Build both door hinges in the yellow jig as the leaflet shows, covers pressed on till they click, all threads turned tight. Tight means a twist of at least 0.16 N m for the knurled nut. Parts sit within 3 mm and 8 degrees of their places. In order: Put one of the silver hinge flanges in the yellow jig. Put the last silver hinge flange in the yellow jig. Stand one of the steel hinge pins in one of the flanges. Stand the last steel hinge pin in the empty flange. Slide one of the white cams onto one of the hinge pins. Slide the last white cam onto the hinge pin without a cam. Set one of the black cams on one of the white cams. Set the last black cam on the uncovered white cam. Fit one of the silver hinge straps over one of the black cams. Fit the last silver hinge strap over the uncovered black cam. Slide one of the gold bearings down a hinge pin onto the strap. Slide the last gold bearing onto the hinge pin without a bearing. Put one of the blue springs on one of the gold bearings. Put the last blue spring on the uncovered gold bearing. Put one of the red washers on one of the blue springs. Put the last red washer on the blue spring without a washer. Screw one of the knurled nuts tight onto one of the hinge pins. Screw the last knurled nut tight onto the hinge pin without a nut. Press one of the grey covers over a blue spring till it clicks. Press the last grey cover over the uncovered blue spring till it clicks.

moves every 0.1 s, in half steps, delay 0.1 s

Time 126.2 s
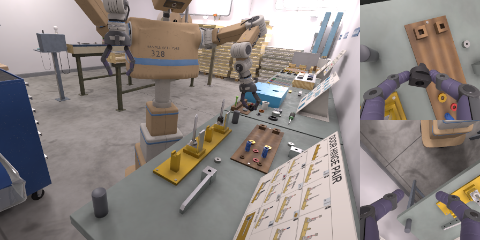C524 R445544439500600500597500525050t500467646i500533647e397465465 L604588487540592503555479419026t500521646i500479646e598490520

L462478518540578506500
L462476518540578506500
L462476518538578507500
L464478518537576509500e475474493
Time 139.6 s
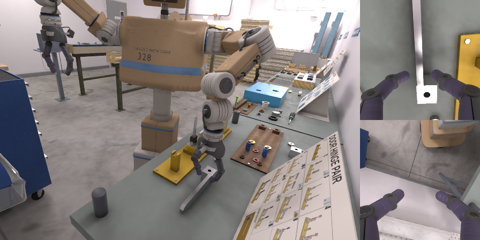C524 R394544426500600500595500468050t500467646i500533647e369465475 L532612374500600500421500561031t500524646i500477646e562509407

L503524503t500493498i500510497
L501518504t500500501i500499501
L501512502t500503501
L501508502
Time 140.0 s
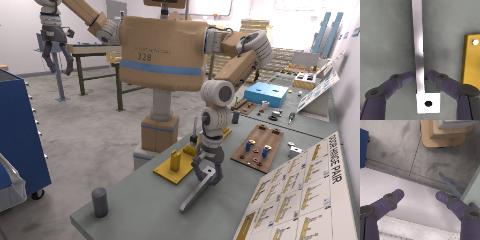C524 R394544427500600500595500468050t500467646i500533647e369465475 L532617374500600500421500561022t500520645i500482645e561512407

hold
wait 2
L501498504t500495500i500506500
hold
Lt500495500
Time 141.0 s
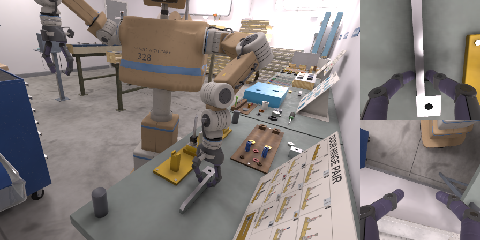C524 R394544427500600500595500468050t500467646i500533647e369465475 L532618374500600500421500561013t500515646i500486647e561513407

Lt500495500i500501499
Lt500496498i500508497
Lt500488494i500521490
Lt500480489i500532482
L501496502t500478488i500534479
L501488502t500478488
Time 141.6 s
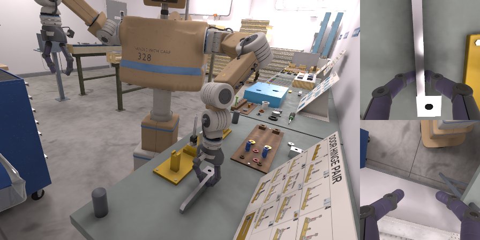C524 R394544426500600500595500468050t500467646i500533647e369465475 L532618374500600500421500561006t500512646i500490646e561513407

L501476502i500533480
L501458502
L499442503
L495428506
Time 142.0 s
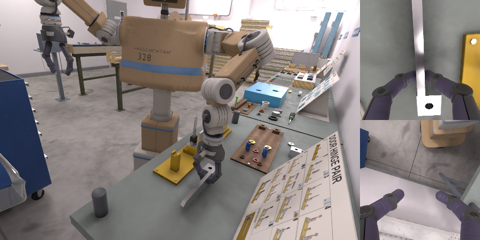C524 R394544426500600500595500468050t500467646i500533647e369465475 L532613374500600500421500561006t500512645i500490646e562511407

L490428509
L481428514500502500500
L471430522502504499500
L459424530503506501500
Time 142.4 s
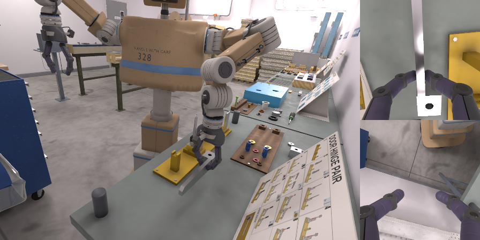C524 R394544426500600500595500468050t500467646i500533647e369465475 L529598376500600500421500562006t500512645i500490646e564500408

L449420539503508501500
L441416546500510500500
L432414551500510500500
L425412553500510500500
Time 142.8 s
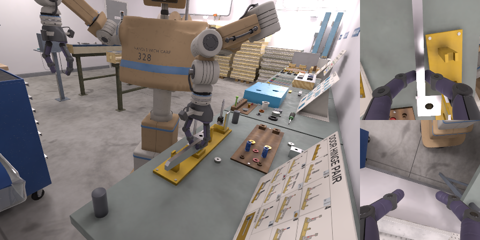C524 R394544426500600500595500468050t500467646i500533647e369465475 L519584383500600499425500566006t500512645i500490646e562493409

L428418552502510499500
L437428547502508499500
L448438540503506501500
L458448532e465468515
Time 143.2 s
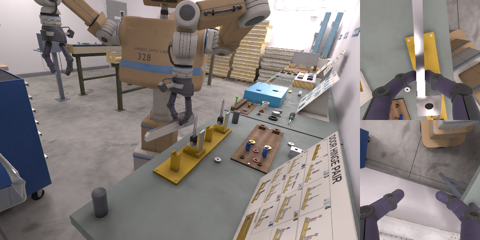C524 R394544427500600500595500468050t500467646i500533647e369465475 L504569393500600500429501571006t500512645i500490646e553483412

L472462524e470468518
L484476516500500500500e479476513
Le487488506
L501492502
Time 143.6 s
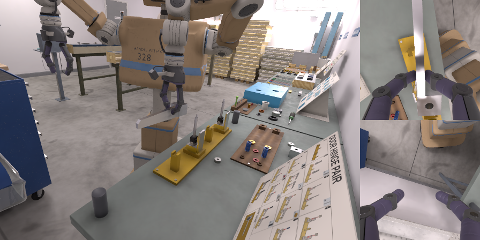C524 R394544427500600500595500468050t500467646i500533647e369465475 L499563397500600500430500572006t500512645i500490646e548476415

hold
hold
hold
hold
L503494503
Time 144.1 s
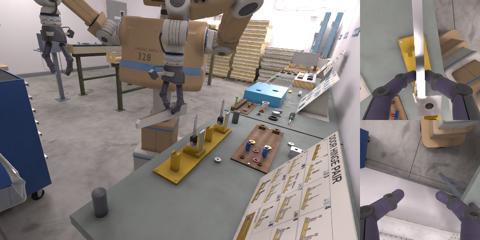C524 R394544427500600500595500468050t500467646i500533647e369465475 L499563397500600500430500571006t500512645i500490646e548476415

hold
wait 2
B497501505
B488505519
B476509537
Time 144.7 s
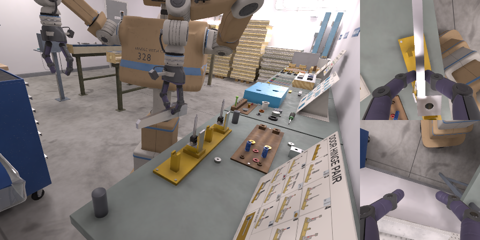C524 R394545426500600500595500468050t500466646i500533647e369465475 L499564397500600500430500571006t500512645i500490646e548476416

B468512550
B466512553
B469511548
B478508533
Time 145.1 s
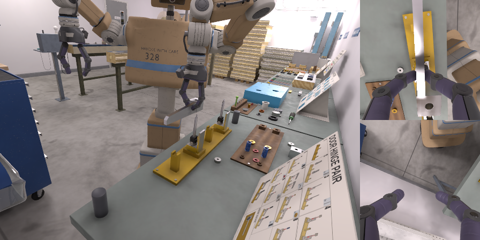C524 R412544427500600500598500481050t500467646i500533647e379465471 L519563412500600500421500562006t500512645i500490646e565476436

B490504515
hold
R495500497
hold
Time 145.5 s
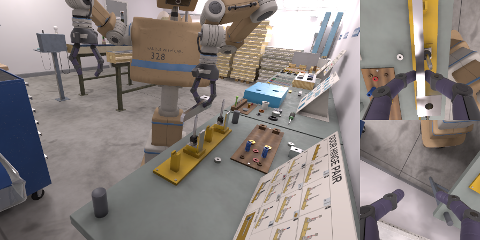C524 R419545427500600500599500487050t500467646i500533647e385465469 L527564418500600500418500557006t500512645i500490646e571476445

hold
hold
hold
hold
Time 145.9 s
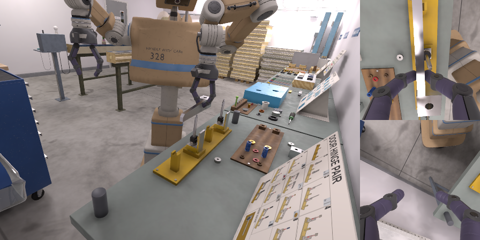C524 R419544428500600500599500487050t500467646i500533647e384465470 L527563419500600500418500557006t500512645i500490646e572476446

L501494502
hold
L501492504
L492496496
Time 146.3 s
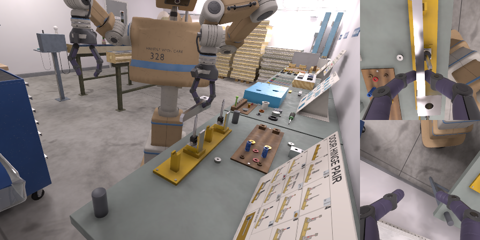C524 R419544427500600500599500487050t500467646i500533647e384465470 L527564418500600500418500557006t500512645i500490646e571476445

L481500487
L475502481502500499500
L471502480501500497500
L476506484
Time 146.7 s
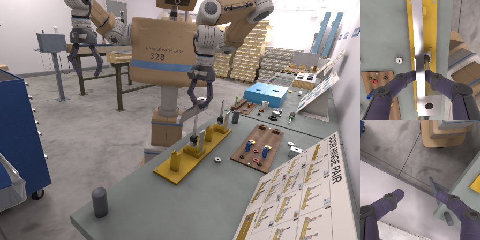C524 R419544427500600500599500487050t500467646i500533647e384465470 L523565415501600501418500557006t500512645i500490646e564478444

L484512490
L495516497
L501518502
L503518503
